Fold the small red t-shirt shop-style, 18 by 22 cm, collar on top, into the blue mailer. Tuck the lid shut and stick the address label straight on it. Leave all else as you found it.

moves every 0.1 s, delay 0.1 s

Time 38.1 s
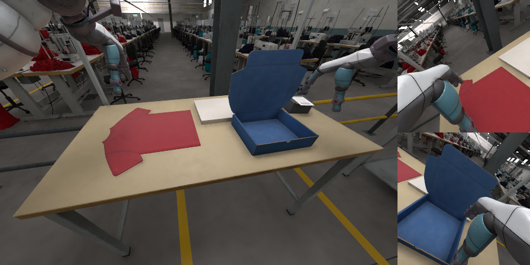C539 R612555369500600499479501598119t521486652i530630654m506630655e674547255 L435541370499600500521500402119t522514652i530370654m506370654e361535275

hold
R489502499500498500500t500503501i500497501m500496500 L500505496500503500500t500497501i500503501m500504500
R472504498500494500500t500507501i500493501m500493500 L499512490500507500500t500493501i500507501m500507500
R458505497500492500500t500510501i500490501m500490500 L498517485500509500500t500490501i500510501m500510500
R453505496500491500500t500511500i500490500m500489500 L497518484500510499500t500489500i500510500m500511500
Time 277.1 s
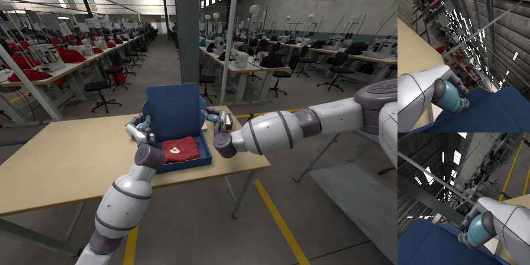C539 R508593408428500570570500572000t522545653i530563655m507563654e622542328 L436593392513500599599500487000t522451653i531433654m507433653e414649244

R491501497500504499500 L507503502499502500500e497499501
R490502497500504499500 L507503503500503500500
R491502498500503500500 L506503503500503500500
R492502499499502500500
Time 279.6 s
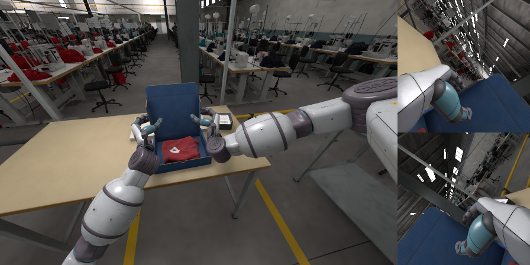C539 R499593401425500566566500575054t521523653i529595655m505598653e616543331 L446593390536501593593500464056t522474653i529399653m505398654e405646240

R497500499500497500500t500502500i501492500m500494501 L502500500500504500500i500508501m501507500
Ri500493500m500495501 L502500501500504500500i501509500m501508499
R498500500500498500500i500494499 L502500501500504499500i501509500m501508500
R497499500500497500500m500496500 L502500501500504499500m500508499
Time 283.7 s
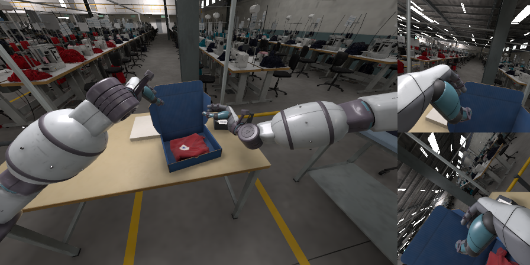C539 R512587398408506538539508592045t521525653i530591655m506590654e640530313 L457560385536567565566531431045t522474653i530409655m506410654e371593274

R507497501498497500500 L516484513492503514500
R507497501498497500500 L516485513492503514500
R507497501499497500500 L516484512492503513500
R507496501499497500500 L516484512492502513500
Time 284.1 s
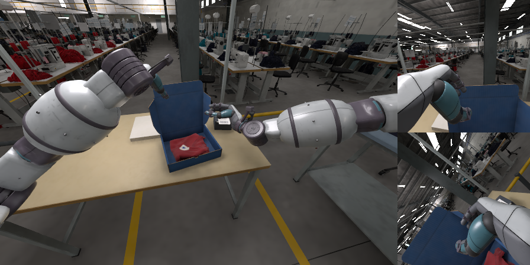C539 R515586399406508534535511593045t521525653i530591655m506590654e643529309 L463555390523580555556535425045t522474653i530409655m506410654e377581288

R508498501499497499500 L516485513492502513500
R509497501498497499500 L516487518493503513500e522466526
R509496501498497500500 L517491525493503513500
R509495501498496500500 L517495531493502513500
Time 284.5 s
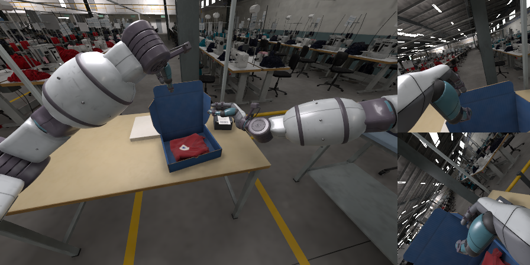C539 R518585399405509530531512594045t521525653i530591655m506590654e646529306 L469549396509589545547536419045t522474653i530409655m506410654e386568299

R510496502498496500500 L518497533493502512500
R511497502498496500500 L518497533493503512500
R510496501498496499500 L517497533494503512500e532473520
R509496502498496499500 L513502527494502509500e526480515
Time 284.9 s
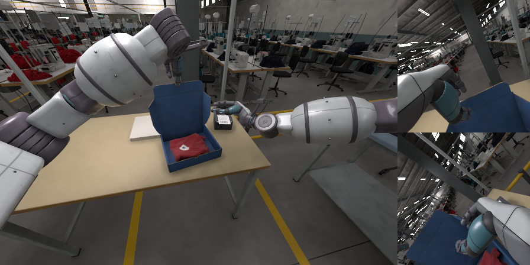C539 R522583399403510524525515596045t521525653i530591655m506590654e650530301 L476548409494594534537534414045t522474653i530409655m506410654e398557309

R506496503 L506512516495501503500e514495507
R505499505499498500500 L500520508495500499500
R502497505499498500500 L497522505495500498500
R503499506499498500500 L497522504494500497500
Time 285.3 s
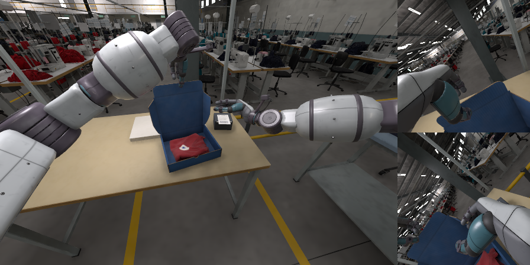C539 R524582401403510520521517596045t521525653i530591655m506590654e652531299 L478553415489596526535528411045t522474653i530409655m506410654e406553314

R504498505499498500500 L499523504494500497500
R504499504 L500517504496500498500
L500508502
hold
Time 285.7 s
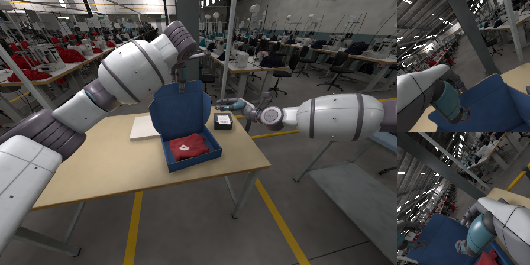C539 R526581402402511518519518596045t521525653i530591655m506590654e653532298 L478561416492598519536521409045t522474653i530409655m506410654e407557313

hold
hold
hold
Lt500499500i500503500m500502500
Lt500496500i500506500m500505500
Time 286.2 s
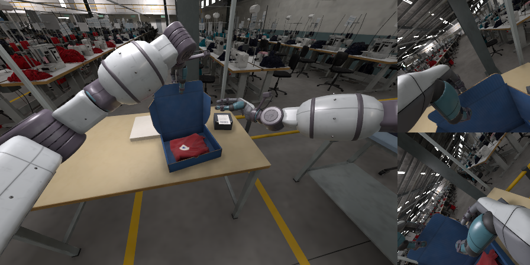C539 R526581402402511518519518596045t521525653i530591655m506590654e653532298 L478561416492598520536521409045t522474653i530409655m506410654e407558314

Li500506500m500505500
Lt500496500i500506500m500505500
Lt500497500i500506500m500505500
Lt500497500i500506500m500505500
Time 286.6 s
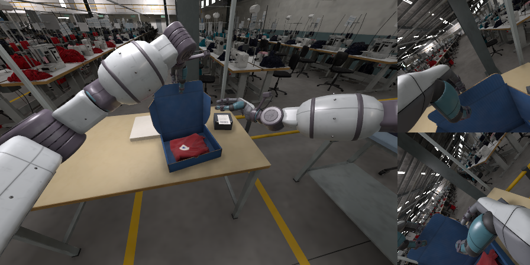C539 R526581402402511518519518596045t521525653i530591655m506590654e653532298 L478561416492598520536521409034t522470653i530416655m506416654e407558314

Lt500496500i500506500m500505500
Li500506500m500505500
Lt499496500i500506500m500505500
Lt499496500i500506500m500505500
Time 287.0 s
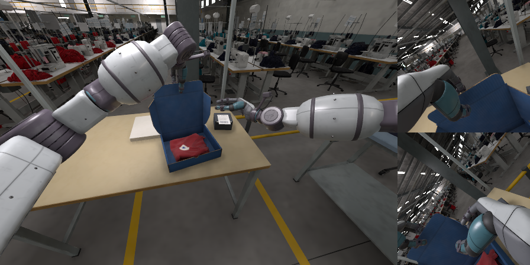C539 R526581402402511518519518596045t521525653i530591655m506590654e653532298 L478561416492598520536521409023t522467653i530424655m506422655e407557314

Lt500496500i500506500m500505500
Lt500496500i500507500m500505500
Lt500495500i500507499m500505500
Lt500495500m500505500
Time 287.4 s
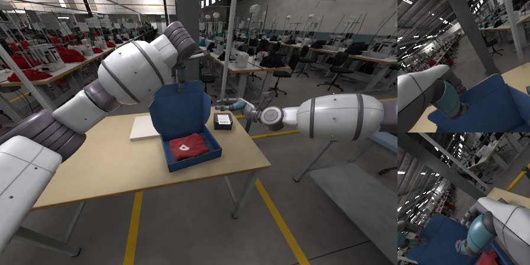C539 R526581402402511518519518596045t521525653i530591655m506590654e653532298 L478561416492598520536521409011t521462653i530432655m506428655e407557314

Lt500495500m500505500
Lt500495500m500505500
Lt500495500i500501500
Lt500497499i500502499m500501499
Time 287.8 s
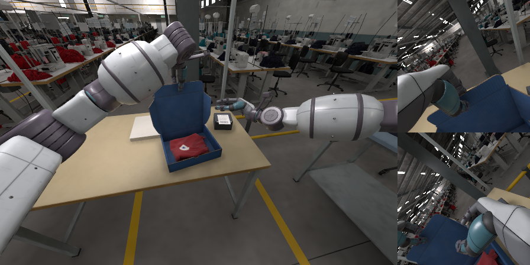C539 R526581402402511518519518596045t521525653i530591655m506590654e653532298 L478561416492598520536521409002t522456653i530435654m506434655e407557314

Lt501491497i500507497m500502498
Lt502485494i499511495m501505497
Lt502483494i499511495
Li499512495m500506497
Lm500505498
hold
Li500511496
hold
L501500498504500501500
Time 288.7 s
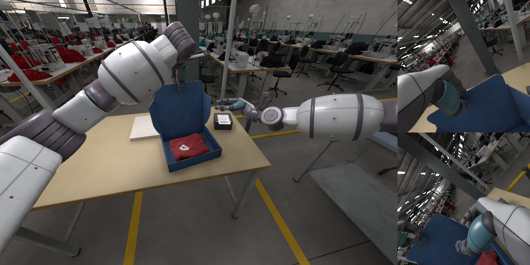C539 R526581402402511518519518596045t521525653i530591655m506590654e653532298 L478561416492598520536521409000t522454653i530436654m506436654e407558314

L502500497508500503500
L502501496510500504500
L501501496510500504500e490503495
L501501496510500504500e490502495
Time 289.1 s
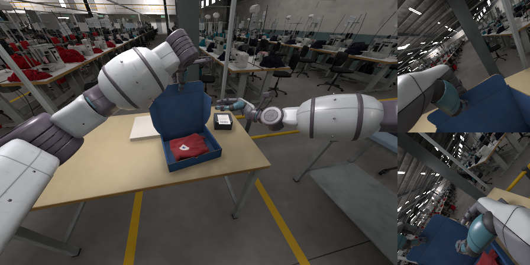C539 R526581402402511518519518596045t521525653i530591655m506590654e653532298 L478561415489595530535532412000t522454653i530436654m506435654e405559312

L501501496510500505500
L501501497510500504500
L501501497510500504500
L501502497510500504500
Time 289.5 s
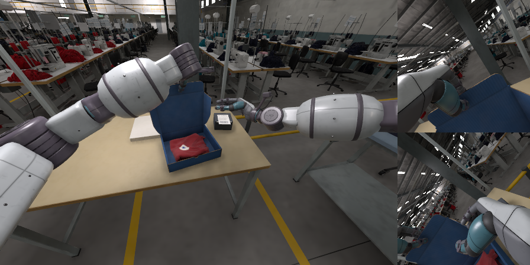C539 R526581402402511518519518596045t521525653i530591655m506590654e653532298 L478561415483589543533546418000t522454653i530436654m506435654e402561311

L502502496510500504500
L501502496510500504500
L501503497510500504500
L501503497510500504500e495502497
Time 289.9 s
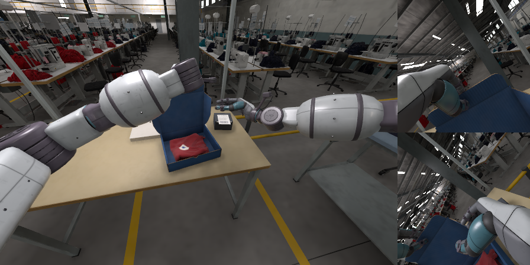C539 R526581402402511518519518596045t521525653i530591655m506590654e653532298 L479562413479581555529559425000t522455653i530436654m506435654e399563309

L501503497510500504500
L501503498510500504500
L501504498510500504500
L501504498509500504500i499513495
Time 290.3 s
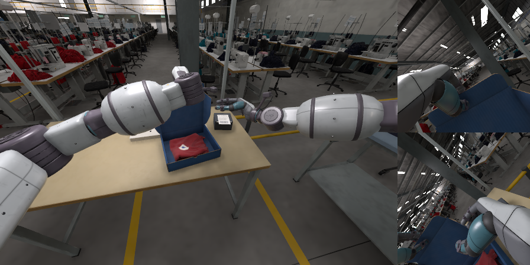C539 R526581402402511518519518596045t521525653i530591655m506590654e653532298 L479562413475572565526570434000t522455653i530435654m506435655e398565308

L501505497509500504500
L501505498509500504500
L501505498509500504500e497503498
L501506498509500504500
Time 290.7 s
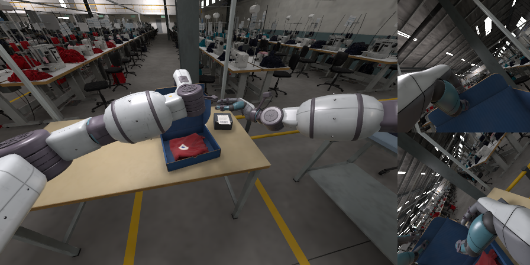C539 R526581402402511518519518596045t521525653i530591655m506590654e653532298 L480562411472562573523578442000t522454652i530435655m506435655e397568307

L501506498508500504500
L501506498508500504500
L501506498509500504500
L501508498510500504500
